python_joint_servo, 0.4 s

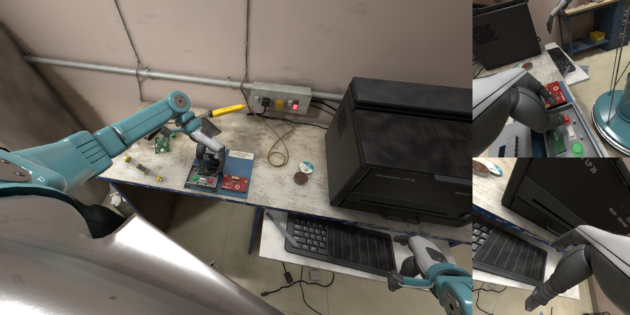R joints 2 29 -19 123 8 -75 31, 412 -232 68, 0 0 -100, 100 0 0, 96, tips 15 -12 123, 21 106 124, 4 106 125. L joints 30 43 -26 70 95 -86 -57, 400 297 57, -42 -23 -88, -43 90 -3, 12, tips 15 -28 124, 15 -66 125, 6 -44 75. Torso joints 329. Base. Head 31 53. Camera 124 38 626, 51 31 -80, 52 -85 0
right.servo_j([0.035, 0.505, -0.326, 2.144, 0.139, -1.302, 0.542])
right.gripper.move(0.096)
right.move_thumb(0.015, -0.012, 0.123)
right.move_index(0.021, 0.106, 0.124)
right.move_middle(0.004, 0.106, 0.125)
left.servo_j([0.522, 0.750, -0.451, 1.216, 1.663, -1.496, -1.001])
left.gripper.move(0.012)
left.move_thumb(0.015, -0.028, 0.124)
left.move_index(0.015, -0.066, 0.125)
left.move_middle(0.006, -0.044, 0.075)
torso.move(0.329)
base.move(0.000, 0.000, 0.000)
head.move(0.548, 0.933)

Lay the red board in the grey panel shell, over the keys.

left.servo_j([0.449, 0.767, -0.461, 1.489, 1.514, -1.312, -0.942])
left.gripper.move(0.016)
left.move_thumb(0.015, -0.025, 0.124)
left.move_index(0.015, -0.069, 0.125)
left.move_middle(0.006, -0.044, 0.074)
